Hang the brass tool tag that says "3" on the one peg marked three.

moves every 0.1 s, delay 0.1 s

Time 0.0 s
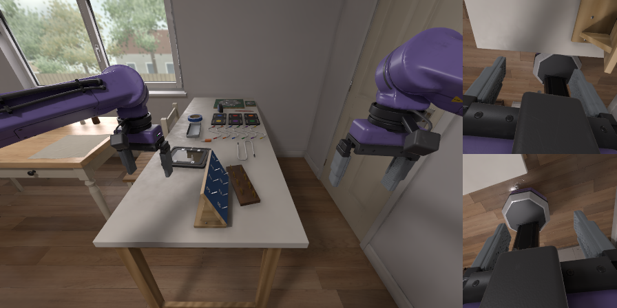C532 R567561324500600500599500489094e609530255 L445574351500600500599500489094e402529280

hold
B505500503
B518500512
B534501523
L499503505 B545501531
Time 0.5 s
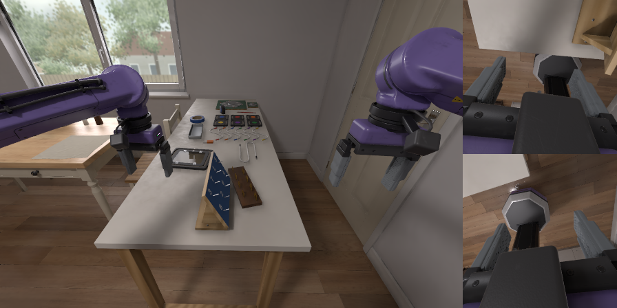C531 R567560324500600501599500489094e609530255 L445573351500600501599500489094e402529281

B548501531
R499501503 B543501527
B530501520
R500497494 L501497495 B513500509
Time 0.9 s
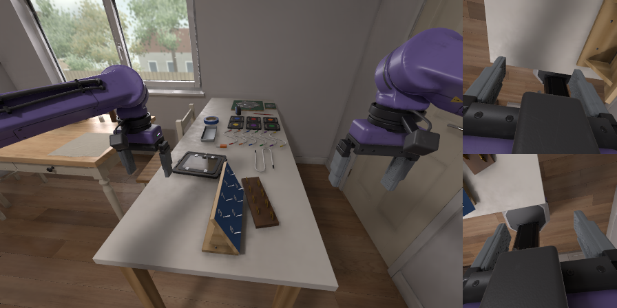C532 R567561324500600499599500489094e609530251 L445574350500600499599500489094e402529277

hold
hold
hold
hold
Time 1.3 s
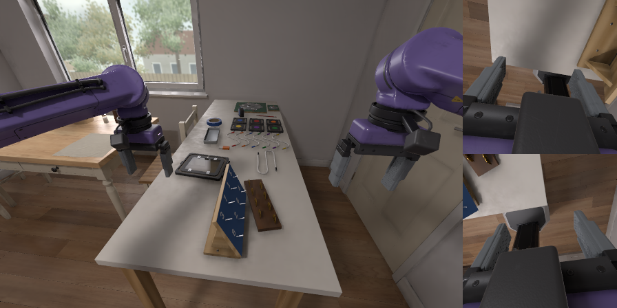C532 R567560324500600500599500489094e608530256 L445574351500600500599500489094e402529281

hold
hold
hold
L500499499
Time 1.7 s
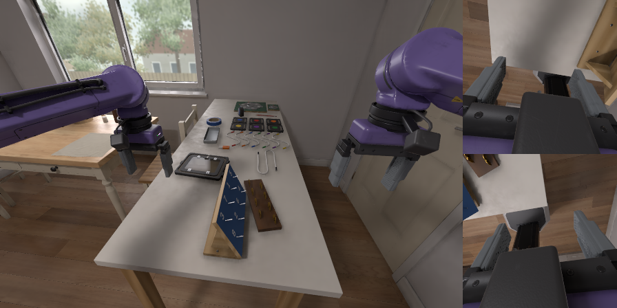C532 R567561324500600500599500489094e609530255 L445574351500600500599500489094e402529280

hold
hold
hold
hold
R500500499500497500500
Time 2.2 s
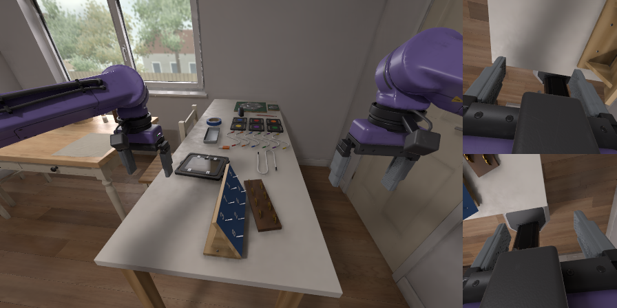C532 R567561324500600500599500489094e609530255 L445574351500600500599500489094e402529280

R500500500500483500500
R500500500500467500500
R500500500500455500500e508514511
R499501501500451500493
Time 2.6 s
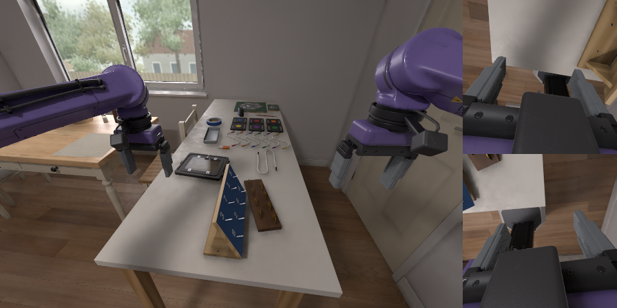C532 R567561324500600500600500503094e609531256 L445574351500600500599500489094e402529280

R494505509501458500500
R487509517501467501492
R480513526502473501500
R475516530502475502491
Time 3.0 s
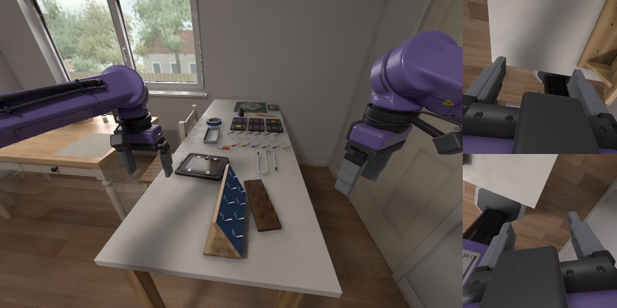C532 R565562326500600501587500550079e610535261 L445574351500600500599500489094e402529280

R473518533502475502500e486517534
R473520533502475502493e485520535
R473521532502475503500
R474523532502475503493
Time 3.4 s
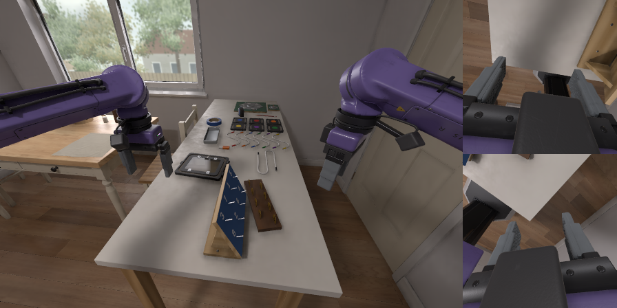C532 R557567336497600502569501572063e606540272 L445574351500600500599500489094e402529280

R474524531502475503500
R474525530502475503494
R475526530502475503500
R475528529502475503494
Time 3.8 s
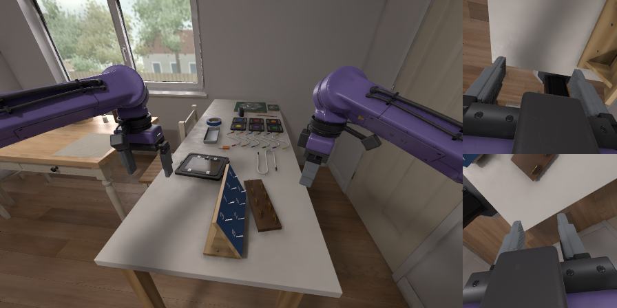C532 R549575346494600502546501589050e600546281 L445574351500600500599500489094e402529280

R476531528502475503500e480529525
R477534527502475503500
R479538525502475503500
R481541523502477503500
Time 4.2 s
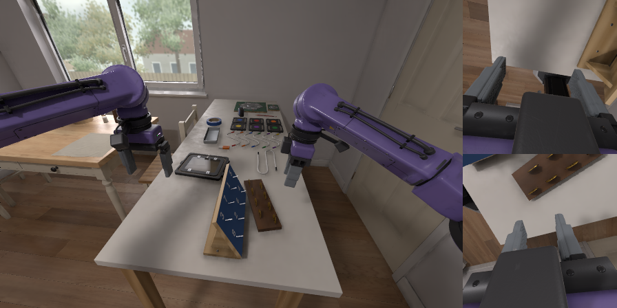C532 R541584355490600501520501598044e593554290 L445574351500600500599500489094e402529280

R485543518501479503500
R488542514501483502497e491530511
R492536509501487502500
R494528506501490501500
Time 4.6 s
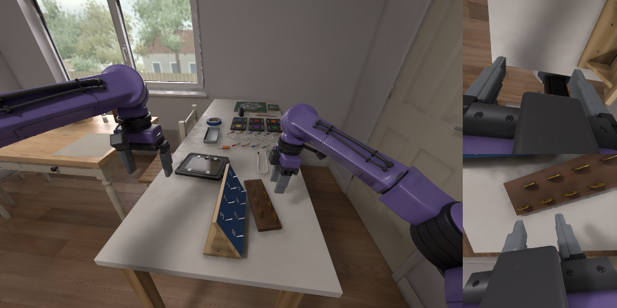C532 R536597362487599499495501600041e588563295 L445574351500600500599500489094e402529280

R497518503
hold
R499503501
hold
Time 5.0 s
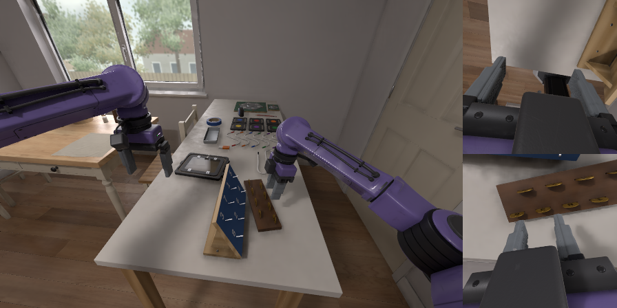C532 R534605363486599498487500599041e587569296 L445574351500600500599500489094e402529280

hold
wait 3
R501506500
R502513501
R504521502
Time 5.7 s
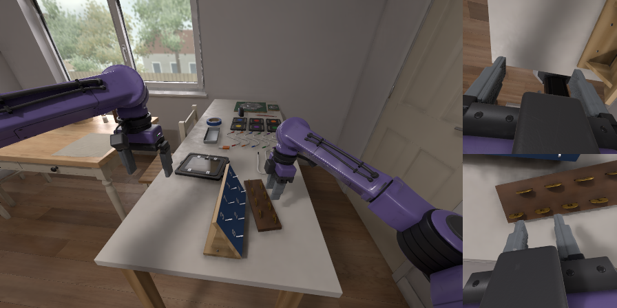C532 R534605363486599498486500599041e587569296 L445574351500600500599500489094e402529280

R505526503499499500500
R505528503e503518500
R504528502
R503526501
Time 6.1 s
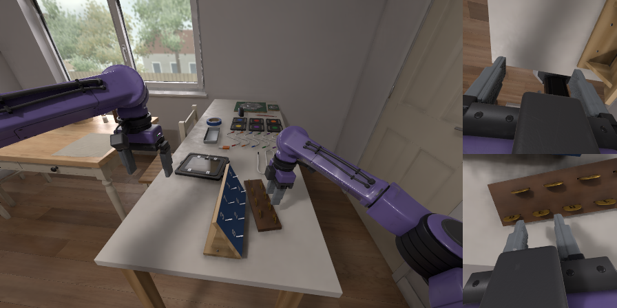C532 R535612364486599498486500599041e588572296 L445574351500600500599500489094e402529280

R502523500
R501518500
R500514500
R499509500
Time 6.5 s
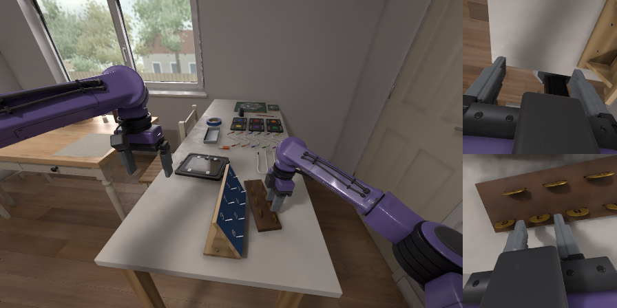C532 R536621364487599497486501599041e589577296 L445574351500600500599500489094e402529280

R500506500
R500503500
hold
hold
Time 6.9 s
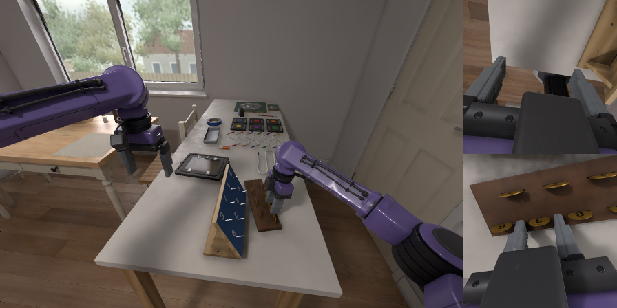C532 R536623365487599497486501599041e589578296 L445574351500600500599500489094e402529280

R500500500500500501460
hold
hold
hold
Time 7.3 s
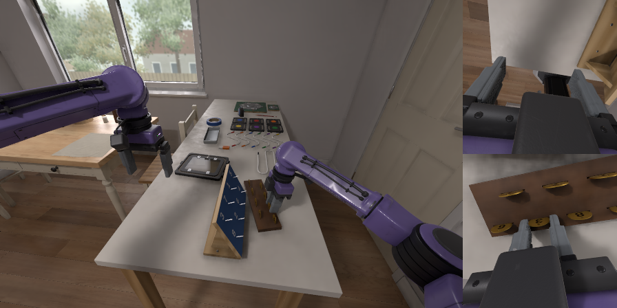C532 R536623365486599497486501599029e590578296 L445574351500600500599500489094e402529280

hold
hold
R500493499
R499485499
R498471498501501499500e498486500
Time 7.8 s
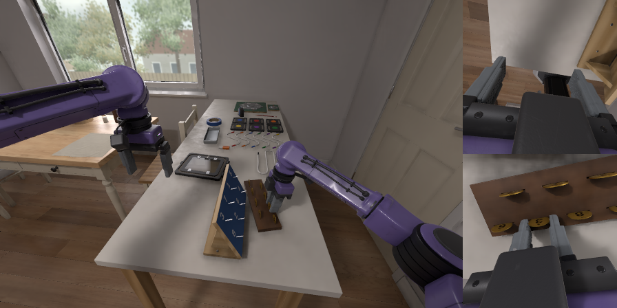C532 R536622364486599497486501599029e590578296 L445574351500600500599500489094e402529280

R496461494501502498500e497481501
R489455483501504495500
R481454469500507493500
R474458458500510490500
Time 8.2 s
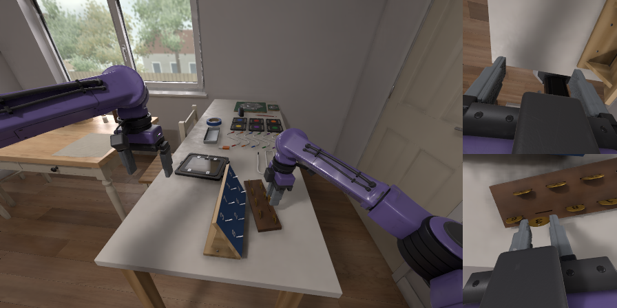C532 R534611362489599499488500599029e589573296 L445574351500600500599500489094e402530280

R470461451499512489500e494459493
R468464447499513488500e489458492
R467466446499513489500e484456491
R467472448499512490500e481459491
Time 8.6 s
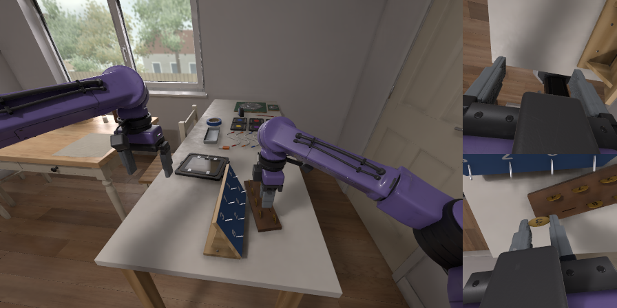C532 R524598347500600500501500600029e588560294 L445574351500600500599500489094e402529280

R468480452499510491500e479464492
R470491459e482476495
R473501467
R479505476499502499500
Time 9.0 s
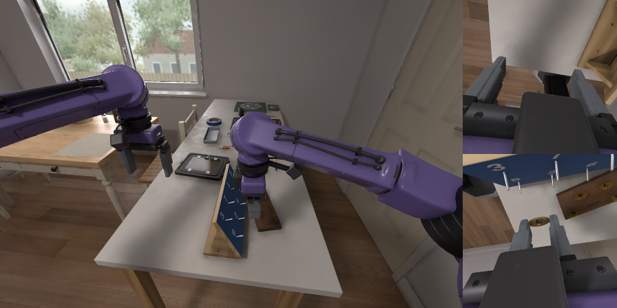C532 R514591332509600499511500599029e583548292 L445574351500600500599500489094e402529280

R485506484
R491504491
R495502496500500500500
hold
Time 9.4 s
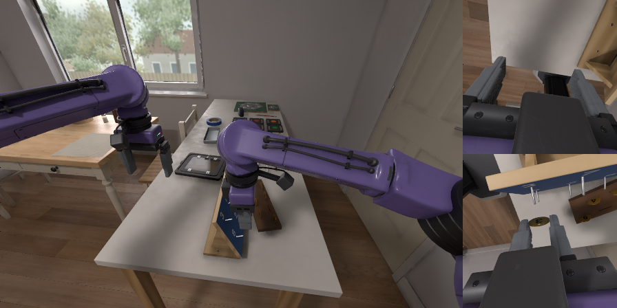C532 R509593327510600499513500599029e580546291 L445574351500600500599500489094e402529280

hold
hold
R495503501
R489506502
R487507502
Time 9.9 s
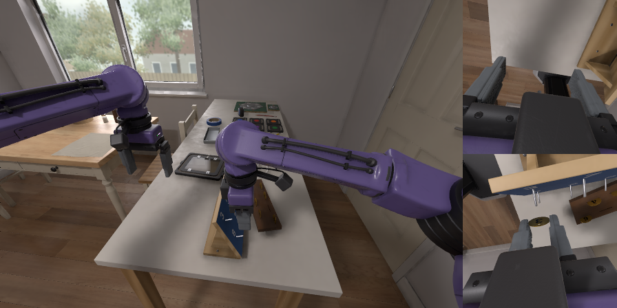C532 R509593326510600499512500599029e579546292 L445574351500600500599500489094e402529280

R489506502
R492504501
R494503500
R495502500
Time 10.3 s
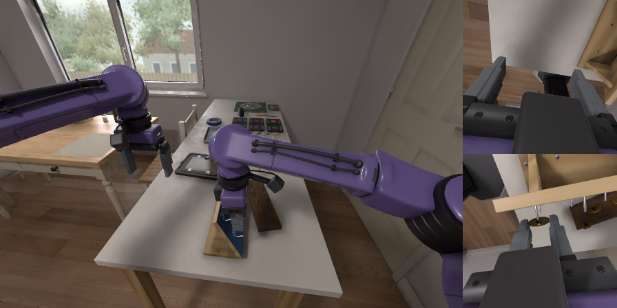C532 R505595327510599499512500599029e576547293 L445574351500600500599500489094e402529280

R495502500
R495502501
R495502501e497505503
R496502500
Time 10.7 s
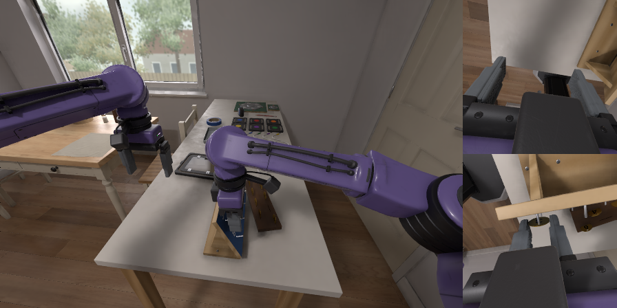C532 R503596327510600499512500599029e574547293 L445574351500600500599500489094e402529280

R496502500
R496502500
hold
R498501500
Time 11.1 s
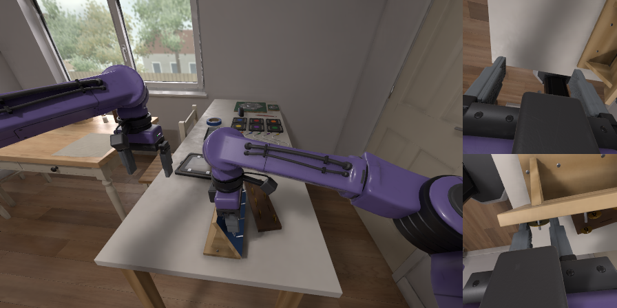C532 R502597327510600499512500599029e573548294 L445574351500600500599500489094e402529280

R499501500
hold
hold
R500500500500500500517
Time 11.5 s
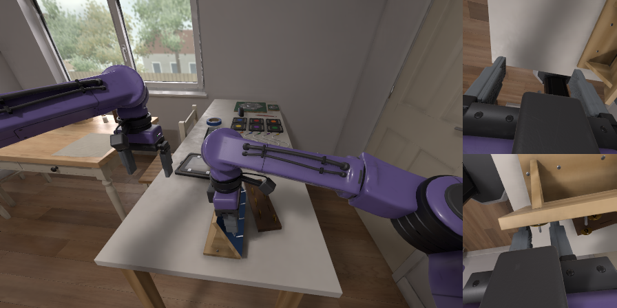C532 R502597328510600499512500599029e573548294 L445574351500600500599500489094e402529280

hold
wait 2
R501499500
R506497499
R513494498500500500503
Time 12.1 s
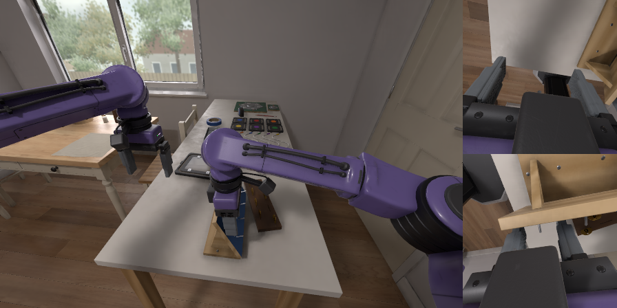C532 R502597328510600499512500599046e573548294 L445574351500600500599500489094e402529280

R523488499
R531483501500499501515
R534476510e523494491
R533472519500499501515e516495493
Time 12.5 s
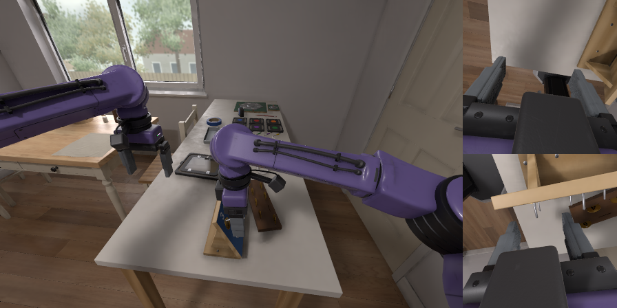C532 R507594327510600499512500599064e578547292 L445574351500600500599500489094e402529280

R529470527500500500500e506494495
R525470530500500500510e499493496
R521472528e496493497
R518476524500500499505
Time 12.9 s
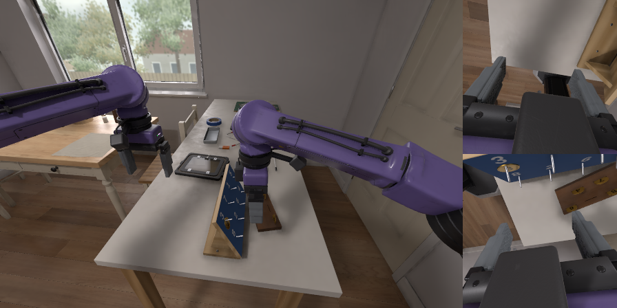C532 R517585334509600499512500599089e582545290 L445574351500600500599500489094e402529280

R514481519
R510486514
R506492509
hold
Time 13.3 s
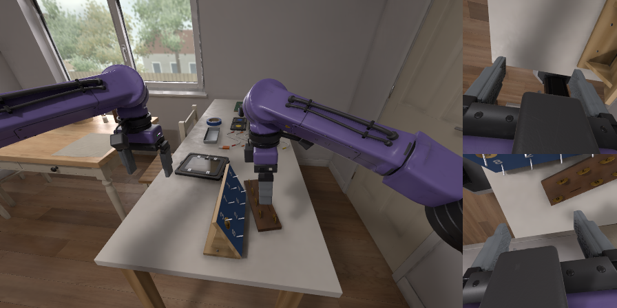C532 R522578341509600499512500599094e579543290 L445574351500600500599500489094e402529280

hold
hold
R500499500
hold
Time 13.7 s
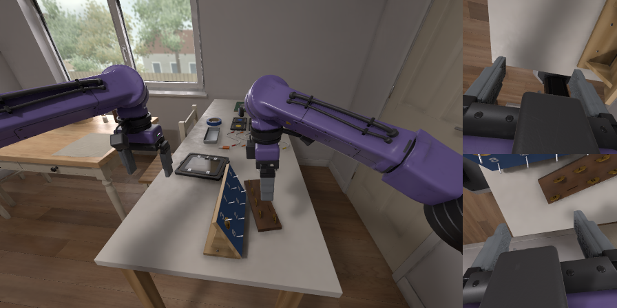C532 R523577343509600499512500599094e579542289 L445574351500600500599500489094e402529280

hold
hold
hold
hold
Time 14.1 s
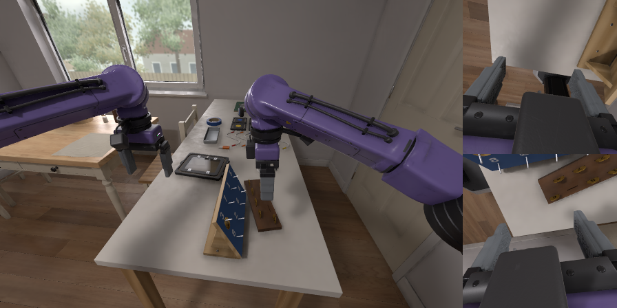C532 R523577343509600499512500599094e579542289 L445574351500600500599500489094e402529280

hold
hold
hold
hold
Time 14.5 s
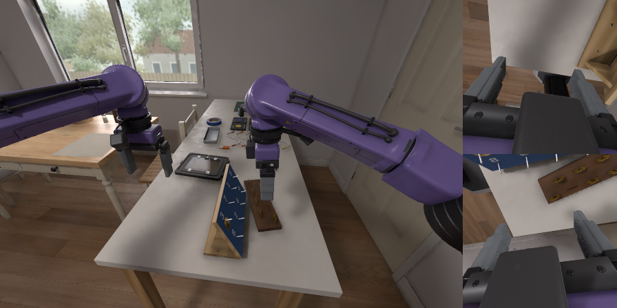C532 R523577343509600499512500599094e579542289 L445574351500600500599500489094e402529280

done
